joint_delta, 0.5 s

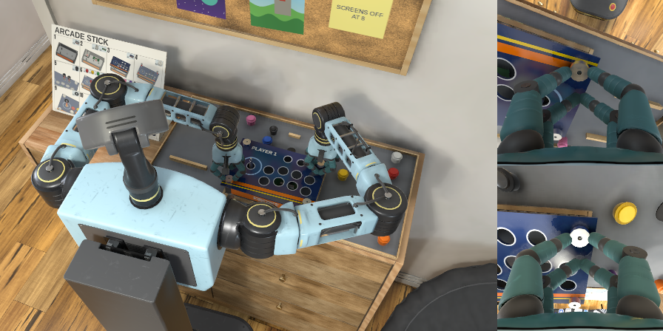R joints 82 68 -86 105 86 -87 128, 460 -323 88, 0 0 -100, -1 -100 0, 18, tips 18 -17 131, 19 17 131, -19 6 127, -19 -6 127. L joints 92 6 -98 97 -89 82 -166, 373 -67 89, 0 0 -100, -23 97 0, 18, tips 19 16 130, 19 -18 132, -19 -5 127, -19 6 127. Torso joints 807. Base. Camera -392 -354 1227, 57 17 -81, 26 -96 -1

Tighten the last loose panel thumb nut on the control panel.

R500500500500500500504513t501493500i500507500m500514503r500486503 L499501500500500499495513t500507501i500494499m500485503r500514503 B500500500
